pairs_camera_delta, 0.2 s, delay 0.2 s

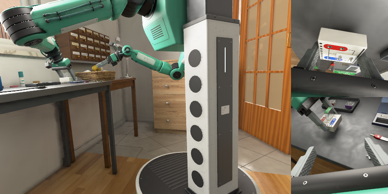R -302 -202 1058, -86 49 -14, -23 -13 96, 92. L -468 -115 995, 20 74 64, -96 1 28, 70. Camera 806, -5 -99 -15

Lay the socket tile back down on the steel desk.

R: position x=+0 y=+0 z=+0 rotation rx=+0.1 ry=+0.0 rz=-0.1 | L: position x=-22 y=+16 z=-11 rotation rx=+0.7 ry=+7.2 rz=+1.6 grip=-10
